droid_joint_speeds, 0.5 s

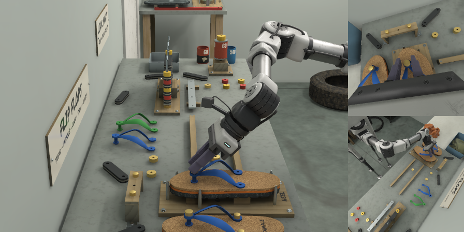R joints 12 105 -99 92 -119 78 91, 848 288 106, 67 -6 -74, -9 -100 0, 26. Torso joints 577. Camera 975 1447 711, -6 -92 -38, -100 7 0

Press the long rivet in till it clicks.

[0.00, 0.01, 0.02, 0.00, 0.02, 0.01, -0.01, 1.00, 0.000]
